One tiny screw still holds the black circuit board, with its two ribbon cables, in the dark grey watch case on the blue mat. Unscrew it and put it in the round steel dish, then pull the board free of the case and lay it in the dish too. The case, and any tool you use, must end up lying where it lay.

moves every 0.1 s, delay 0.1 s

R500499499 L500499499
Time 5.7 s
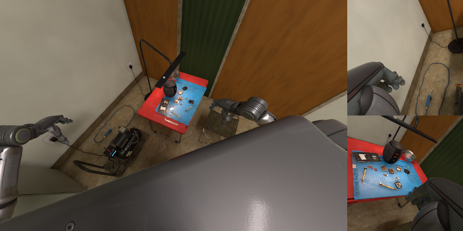C559 R566651341500600500467500594114t518487647i525624648m505625649r485625645l467623622e638623264 L349651316500600500533500406114t518513647i525376648m505375649r485375645l467377622e360626211

Rm500498500
Ri497500500m500477498r500488501l500497501 L500499499
Ri495500500m500448482r500451492l502474508
Ri494500499m502435454r502430465l507437495
Rm503452449r503439437l509427462
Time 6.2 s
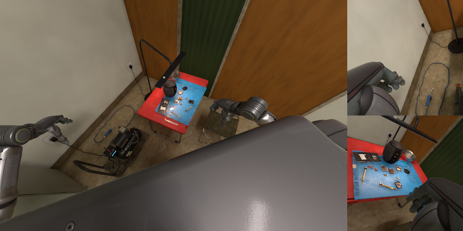C559 R566651341500600500467500594100t518487647i521623648m504586640r485593643l468608628e638623264 L349651316500600500533500406114t518513647i525376648m505375649r485375645l467377622e360626211

Rm502479462r503471444l505453445
Ri499504499l502486454
R501500500m500498492r500500491l500500483
Rm500500495l501500498
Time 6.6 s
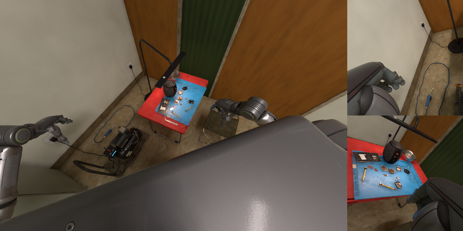C559 R566651341500600500467500594082t518487647i518623648m507552592r488548580l474546574e638623264 L349651316500600500533500406114t518513647i525376648m505375649r485375645l467377622e360626211

Rr500500498l501500498
Rl501500498 Li501500500r500513501l500503501
Li502500500m501500500r500549492l502526508
R500499499l500500498 Li503500500m502500500r502570465l507563495
